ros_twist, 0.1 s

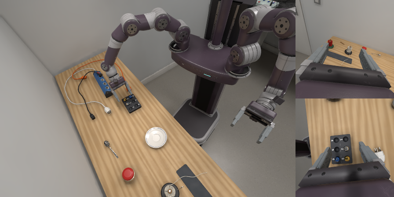R 496 -309 906, 14 52 -84, 97 -25 0, 84. L 401 360 1096, 99 -6 -16, -5 -100 5, 94. Base. Camera 803 296 1719, -38 -46 -80, -65 75 -12

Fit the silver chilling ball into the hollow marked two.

right_twist: {linear: {x: -0.006, y: -0.030, z: 0.103}, angular: {x: -0.02, y: 0.03, z: -0.05}}
right_gripper: {position: 0.094}
left_twist: {linear: {x: 0.000, y: 0.000, z: 0.000}, angular: {x: 0.00, y: 0.00, z: 0.00}}
left_gripper: {position: 0.094}
cmd_vel: {linear: {x: 0.000, y: 0.000}, angular: {z: 0.00}}
